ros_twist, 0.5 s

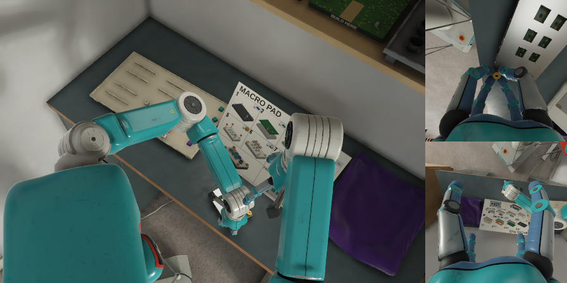R 419 35 559, 0 0 -100, -1 100 0, 126, tips 0 -73 123, 72 0 123, 0 72 123, -72 0 123. L 390 136 38, 0 -1 -100, 14 99 -1, 13, tips 0 14 124, 13 0 124, 0 -12 124, -13 0 124. Base. Camera 194 -184 1245, 15 46 -88, 97 -25 4

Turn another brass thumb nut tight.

right_twist: {linear: {x: 0.000, y: 0.000, z: 0.000}, angular: {x: 0.00, y: 0.00, z: 0.00}}
right_gripper: {position: 0.126}
right_thumb: {thumb_x: 0.000, thumb_y: 0.000, thumb_z: 0.000}
right_index: {index_x: 0.000, index_y: 0.000, index_z: 0.000}
right_middle: {middle_x: 0.000, middle_y: 0.000, middle_z: 0.000}
right_ring: {ring_x: 0.000, ring_y: 0.000, ring_z: 0.000}
left_twist: {linear: {x: 0.000, y: 0.000, z: 0.000}, angular: {x: 0.00, y: 0.00, z: 0.00}}
left_gripper: {position: 0.000}
left_thumb: {thumb_x: 0.000, thumb_y: -0.029, thumb_z: -0.013}
left_index: {index_x: -0.025, index_y: 0.000, index_z: -0.017}
left_middle: {middle_x: 0.000, middle_y: 0.026, middle_z: -0.019}
left_ring: {ring_x: 0.026, ring_y: 0.000, ring_z: -0.019}
cmd_vel: {linear: {x: 0.000, y: 0.000}, angular: {z: 0.000}}
